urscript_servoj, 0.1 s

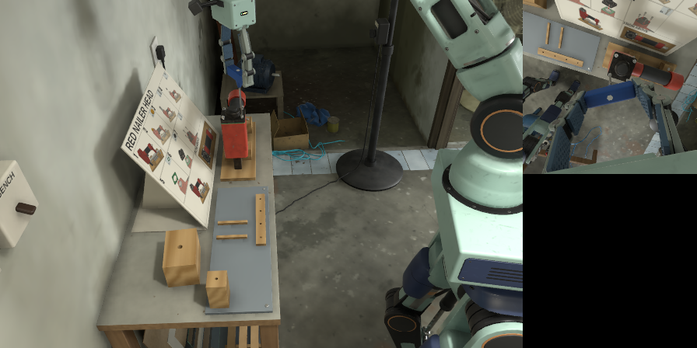R joints 24 37 -6 71 4 72 -75, 548 -278 324, 0 0 -100, 70 -71 0, 75. Torso joints 438. Base. Camera 293 633 783, 17 -75 -64, -98 -19 -4
servoj([0.4252, 0.6528, -0.1109, 1.2348, 0.0690, 1.2567, -1.3128])
rq_move(117)
set_torso([0.438])
set_base([0.000, 0.000, 0.0000])

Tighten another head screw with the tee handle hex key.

servoj([0.3664, 0.6654, -0.2090, 1.2365, 0.1327, 1.2529, -0.8629])
rq_move(135)
set_base([0.000, 0.000, -0.0002])
